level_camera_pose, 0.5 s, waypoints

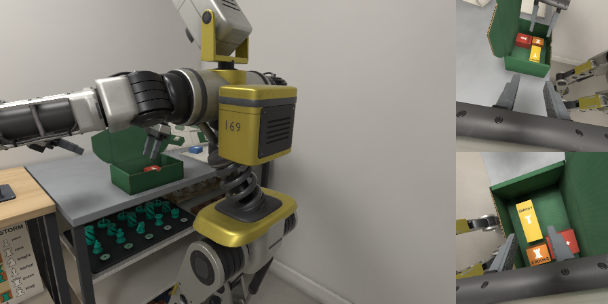R -289 300 944, -28 93 -25, -66 0 75, 50. L -463 234 772, 56 57 60, 73 0 -68, 40. Base. Camera 1217, 1 29 96, 100 -3 0
R428575486472593475434500575050 L384559443556557560573500432040 B500500500

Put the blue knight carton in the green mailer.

R454575528460592496488499599050
